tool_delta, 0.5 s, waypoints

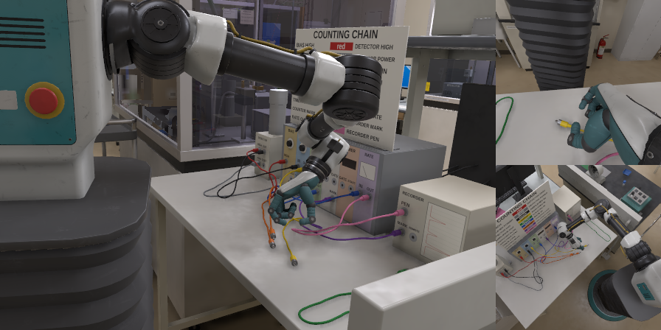R 116 393 885, 4 85 -53, -100 0 -6, 16, tips 17 25 107, 17 68 108, 7 44 74, -10 40 66, -21 39 60. Base. Camera 1266, 1 27 96, 100 -3 0

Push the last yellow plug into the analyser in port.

R488507563499500500500t500500500i500500500m500500500r500500500l500500500 B500500500
